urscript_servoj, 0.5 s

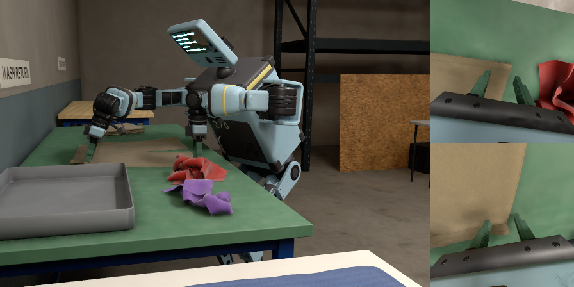R joints 125 -1 -90 36 70 -85 73, 738 -98 29, 28 -20 -94, 57 82 -1, 50. L joints 131 45 -93 120 -86 88 -137, 448 175 33, 1 -1 -100, 53 85 0, 50. Torso joints 285. Base. Camera 1428 1330 339, -67 -72 -17, -74 68 1
servoj([2.1802, -0.0200, -1.5659, 0.6237, 1.2299, -1.4756, 1.2682]) # right
rq_move(139) # right
servoj([2.2822, 0.7836, -1.6273, 2.1006, -1.5027, 1.5391, -2.3853]) # left
rq_move(138) # left
set_torso([0.285])
set_base([0.000, 0.000, 0.0000])

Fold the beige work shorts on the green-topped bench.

servoj([2.1729, -0.0268, -1.5658, 0.6077, 1.2263, -1.4659, 1.2588]) # right
servoj([2.2763, 0.7840, -1.6303, 2.1010, -1.5101, 1.5350, -2.3853]) # left
set_base([0.000, 0.000, -0.0003])
